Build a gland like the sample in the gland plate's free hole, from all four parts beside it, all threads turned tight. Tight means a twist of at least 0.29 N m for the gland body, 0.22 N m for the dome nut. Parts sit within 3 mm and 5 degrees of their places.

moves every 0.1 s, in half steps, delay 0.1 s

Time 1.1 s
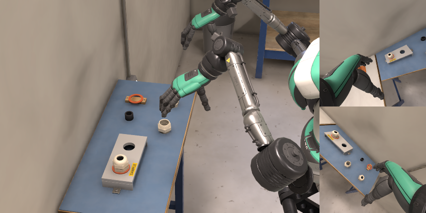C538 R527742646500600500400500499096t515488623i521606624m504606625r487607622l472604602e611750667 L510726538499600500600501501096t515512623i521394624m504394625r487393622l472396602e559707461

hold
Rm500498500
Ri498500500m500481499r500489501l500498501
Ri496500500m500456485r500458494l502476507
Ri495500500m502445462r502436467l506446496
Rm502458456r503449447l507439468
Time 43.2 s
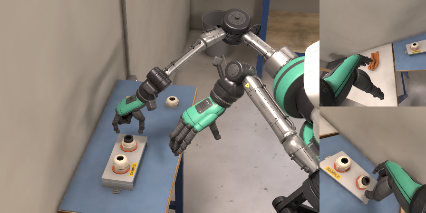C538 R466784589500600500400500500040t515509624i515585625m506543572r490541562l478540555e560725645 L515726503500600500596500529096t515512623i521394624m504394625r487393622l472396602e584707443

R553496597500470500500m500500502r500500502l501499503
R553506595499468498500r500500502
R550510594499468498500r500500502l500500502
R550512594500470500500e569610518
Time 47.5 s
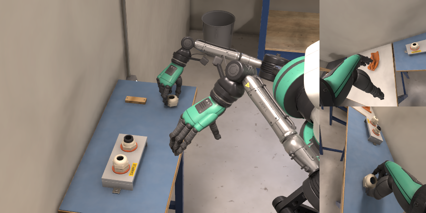C538 R499802652500600500430499429026t515518624i515574625m506543569r490540561l479539555e593772654 L515726504499600500596501529096t515512623i521394624m504394625r487393622l472396602e584707443

R456452414500490500500
R453456409499490498500t501517497m500500497r500501497l500501498
R451462408500490500500e452436508
R451464408498490501500e451422506
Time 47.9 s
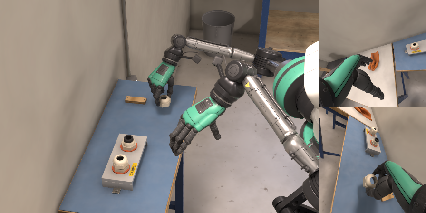C538 R490793634500600500435501424026t515518624i514574625m506544565r491540558l479540553e583762656 L515726504500600500596501529096t515512623i521394624m504394625r487393622l472396602e584707443

R451468408498490501500m500501498r499501499l500501499e446408500
R451468408498492501500
R451470409498492501500
R451474408498492501500m500501499r500502499l500501499e438376462
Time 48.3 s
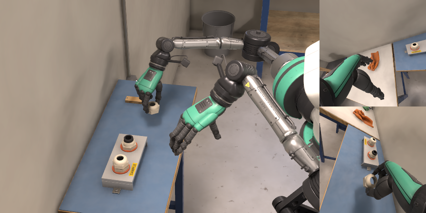C538 R482787618500600500440500420026t515518624i514574625m506544563r490541557l478541552e575747656 L515725504499600500596501529096t515512623i521394624m504394625r487393622l472396602e584707443

R448478406499492503500e430404448
R447482405499490503500
R448486406499490503500
R451492409498490501500
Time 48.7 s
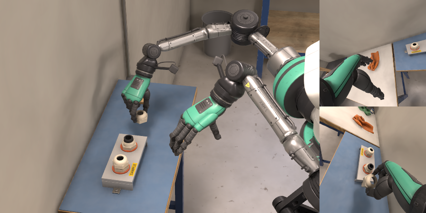C538 R470782597500600500446500416027t515518624i514574625m506545562r490543556l478542551e558723643 L515726504499600500596501529096t515512623i521394624m504394625r487393622l472396602e584707443

R463506427498492501500
R474514450499492503500
R487514477
hold
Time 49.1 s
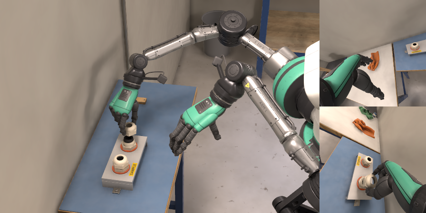C538 R464783584500600500450500413027t515518624i514574625m506545562r490543556l478542551e551721635 L515726503500600500596501529096t515512623i521394624m504394625r487393622l472396602e584707443

hold
hold
hold
hold
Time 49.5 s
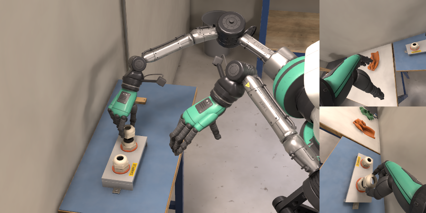C538 R463784583499600500451499413027t515518624i514574625m506545562r490543556l478542551e550721634 L515726504500600500596501529096t515512623i521394624m504394625r487393622l472396602e584707443

hold
R500502500
R500506500
R500510500
R500512500
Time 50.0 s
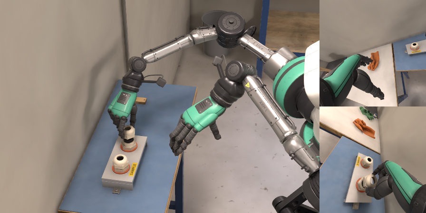C538 R463785583499600500451499413027t515518624i514574625m506545562r490543556l478542551e550722634 L515726504500600500596501529096t515512623i521394624m504394625r487393622l472396602e584707443

R500512500
R500510500
R500508500
R500510500
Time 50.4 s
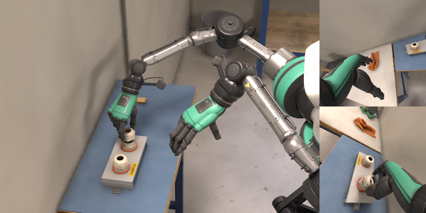C538 R463787583500600500451500413027t515518624i514574625m506545562r490543556l478542551e549722634 L515726504500600500596500529096t515512623i521394624m504394625r487393622l472396602e584707443

R500510500
R501510502
R501510502
R500512500
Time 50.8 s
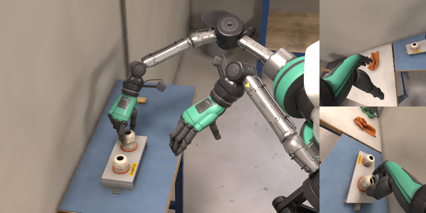C538 R463789584499600500451499413027t515518624i514574625m506545562r490543556l478542551e549723634 L515726504500600500596501529096t515512623i521394624m504394625r487393622l472396602e584707443

R500510500
R500510500t500517497
R502510499
R502510499
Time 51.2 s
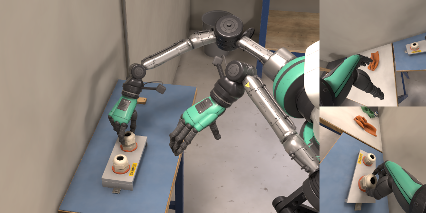C538 R463792583500600500451499413027t515518624i514573625m506545562r490543556l478542551e549724634 L515726504499600500596501529096t515512623i521394624m504394625r487393622l472396602e584707443

R500506500
hold
hold
hold
R500504500500530500500
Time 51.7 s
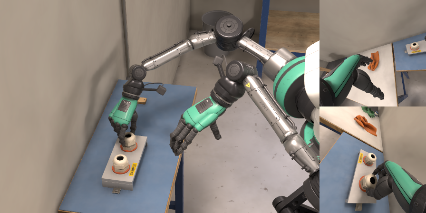C538 R463792583499600500451499413027t514518624i514573625m506545562r490543556l478542551e549724634 L516726504499600500596501529096t515512623i521394624m504394625r487393622l472396602e584707443

R500504500499556498500
R501504502500548500500
R501504502500522500500
hold
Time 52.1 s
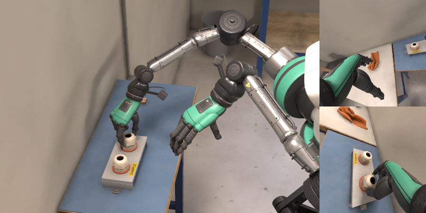C538 R463792584499600500430500429027t513518624i515573625m506545562r490543556l478542551e552719635 L516726504499600500596501529096t515512623i521394624m504394625r487393622l472396602e584707443

hold
hold
R500500500
Rt503516497
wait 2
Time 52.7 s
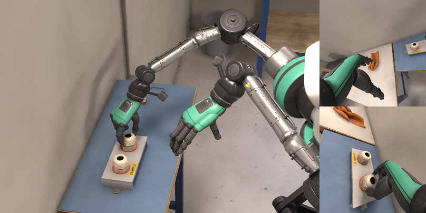C538 R463792584500600500429500430027t513517624i515573625m506545562r490543556l478542551e552719635 L515726504500600500596501529096t515512623i521394624m504394625r487393622l472396602e584707443

R500500500
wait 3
R500502500t502512498i501489498
R500504500t500503500i500497500
Rt500499500i500501500
R500504500500502500500t500499500i500501500
Rt500498500i500502500
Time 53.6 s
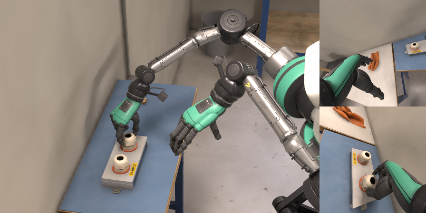C538 R463793583500600500429500430029t513516624i514574625m506545562r490543556l478542551e552719635 L516726504499600500596501529096t515512623i521394624m504394625r487393622l472396602e584707443

R500502506t500498500i500502500
R505502535t500494500i500507500m500499502r500499502l500499501
R512504564500498500500t501493500i500509500m500498507r500498504l500498504
R527504569i501507500m500499508r500497505l501497504
